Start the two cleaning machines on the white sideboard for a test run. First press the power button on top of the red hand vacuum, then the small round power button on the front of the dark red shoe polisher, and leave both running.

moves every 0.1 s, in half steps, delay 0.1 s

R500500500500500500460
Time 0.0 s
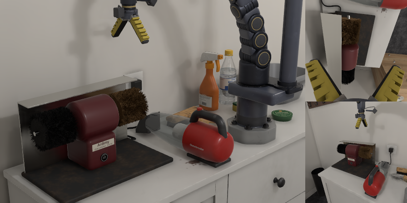C519 R483568593501600500566499425088e524505612

R508504501500500500460
R522512500500500498460
R546526499502500498460
R572542501504500496460
R588554502504500494468
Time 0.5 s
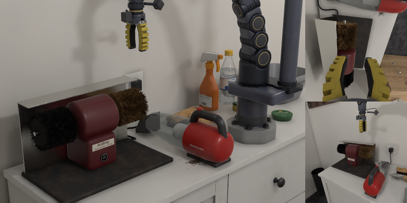C519 R490573593502600501566500425020e528504612

R594558503504498494500
R594564501504498494500
R590568500504500494500
R586574502504500494500
R582578502504500494500
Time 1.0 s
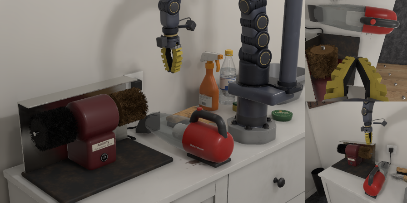C519 R515590595507600506566500425000e541506609

R570578503504500494500
R554574502502500494500
R536560501
R522540500502500498500
R510522499
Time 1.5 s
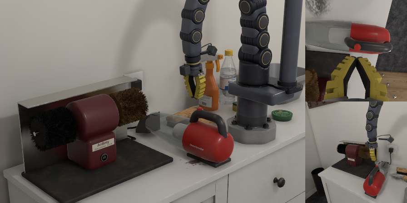C519 R530609595511599508566499425000e543515603

hold
hold
hold
R502502502
R504506504
R504508504
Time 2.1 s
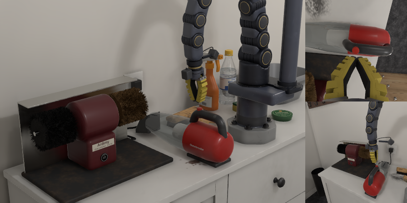C519 R531611595511599509566500425000e542517601

R504508504
R504508506
R504508506
R504508504
R504508502
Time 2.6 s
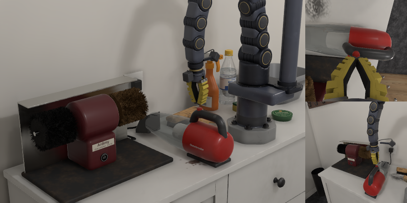C519 R532613597511599509566500425000e541518601

R504508502
R502508502
R500510502
R500510500
R502508500
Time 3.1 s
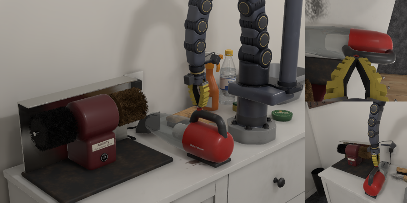C519 R532616598511599509566500425000e540520601

R500508500
R500508500
R500506500
R500500500
hold
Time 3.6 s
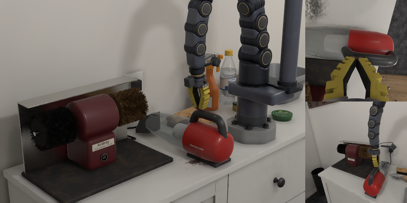C519 R533617598511599509566500425000e539521600

hold
hold
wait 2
R492486493
R481474485
R455476461507498509500
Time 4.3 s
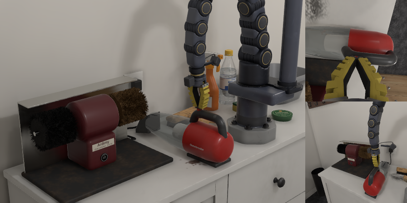C519 R532616597511599509566500425000e540520600

R426488439515498519500
R411506425516498523500
R405524425518498523500
R405536427518498525500
R403544431518498525500
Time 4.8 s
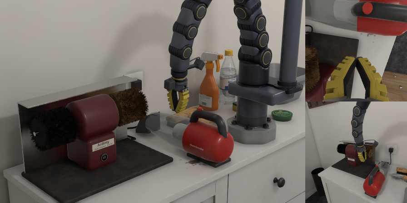C519 R513615581495598521566519427000e539526582

R404550437518498525500
R408556443516498525500
R411562454516498523500e436594469
R410568463516498523500e428596475
R413570480516498525500e435600485
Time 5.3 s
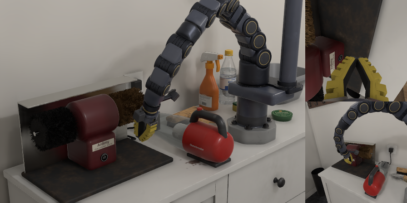C519 R488629564473589537560546435000e528550566

R424566495514498523500
R446552502509500515500
R467536510506500506500
R483518507
R494506504
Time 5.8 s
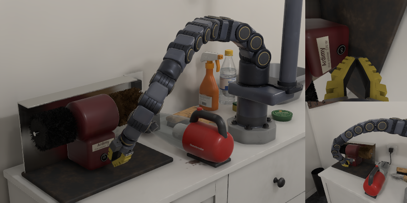C519 R471644561460579546553561441000e515572564

hold
hold
hold
R498502502
R496504506
R495504508
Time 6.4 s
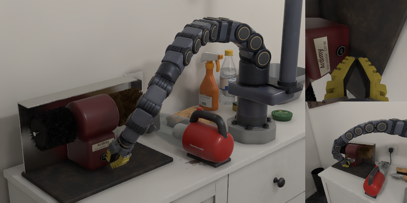C519 R470645561459579546553561441000e514573565

R495504508
R495504508
R495504508
R495504508
R495504508
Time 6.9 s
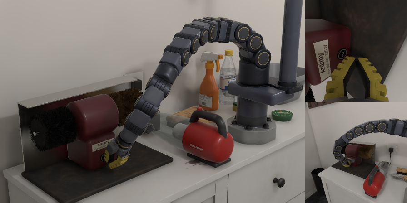C519 R469646563459579546553561441000e513574566

R495504508
R495504508
R495502510
R495502510
R495502508
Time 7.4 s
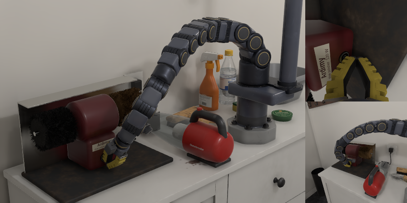C519 R467647566459579546553561441000e512574567

R495502508
R494500506
R494500506
R494500506
R493500508
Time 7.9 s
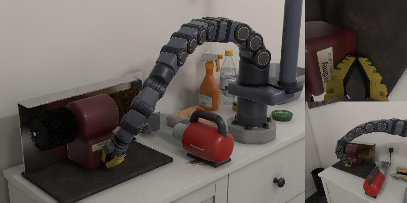C519 R466648567459579546553561441000e511574568

R491500507
R500500500
hold
hold
hold
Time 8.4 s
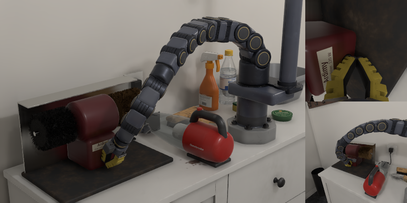C519 R466648567459579546553561441000e511574568

hold
hold
hold
hold
hold
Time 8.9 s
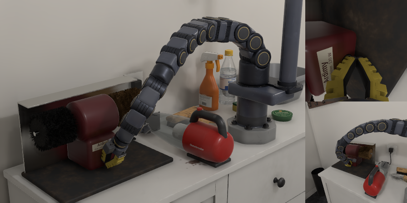C519 R466648567459579546553561441000e511574568

hold
R507492490
R518482477500500500540
R535464458500500500540
R548448445500500500540
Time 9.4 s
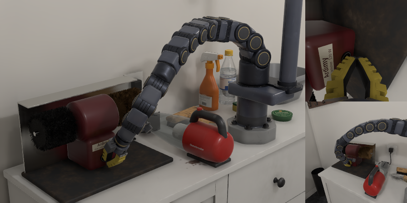C519 R468646565459579546553561441000e513573566

R552432440500500500540
R550422441500500500540
R546414445500500500533
R544414449
R537418455
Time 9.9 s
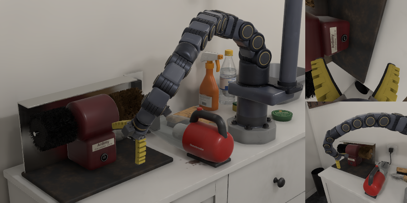C519 R481627550459579546553561441087e525560559

R531428466
R520450475
R511472485
R506488494
hold
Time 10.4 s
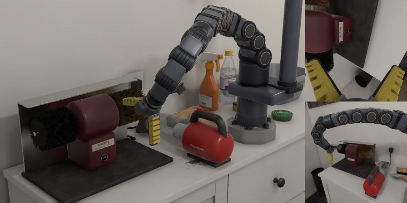C519 R489610541459579546553561441088e532552556

hold
hold
hold
hold
hold
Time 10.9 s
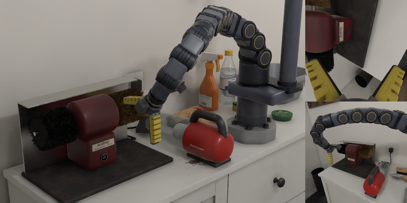C519 R489610541459579546553561441088e532552556

hold
hold
hold
hold
hold
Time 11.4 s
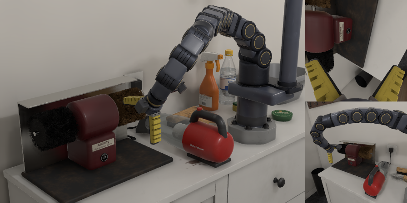C519 R489610541459579546553561441088e532552556

hold
hold
hold
hold
hold
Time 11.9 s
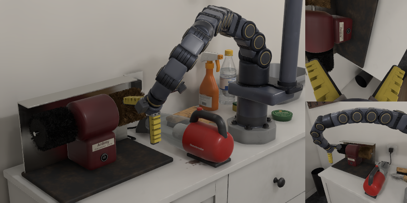C519 R489610541459579546553561441088e532552556

hold
hold
hold
hold
hold
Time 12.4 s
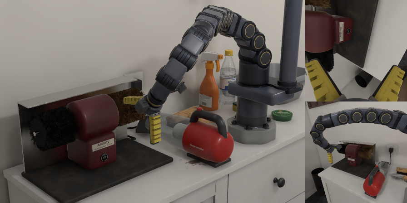C519 R489610541459579546553561441088e532552556

hold
hold
hold
hold
hold
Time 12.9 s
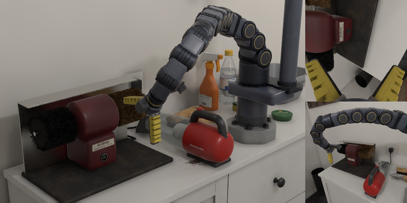C519 R489610541459579546553561441088e532552556

hold
hold
hold
hold
hold
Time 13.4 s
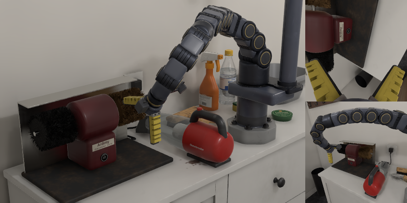C519 R489610541459579546553561441088e532552556

hold
hold
hold
hold
hold
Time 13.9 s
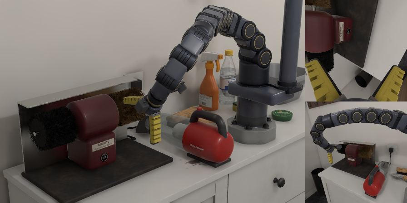C519 R489610541459579546553561441088e532552556

done
